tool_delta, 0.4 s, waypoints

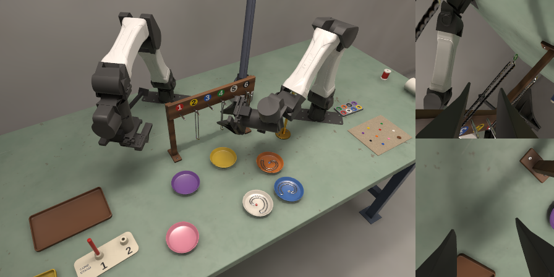R -225 672 641, 0 100 2, 98 0 -18, 75. L 46 658 714, -89 15 42, -32 45 -84, 36. Camera 789, 0 73 69, 100 0 0

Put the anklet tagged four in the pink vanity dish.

L502499501500500500464
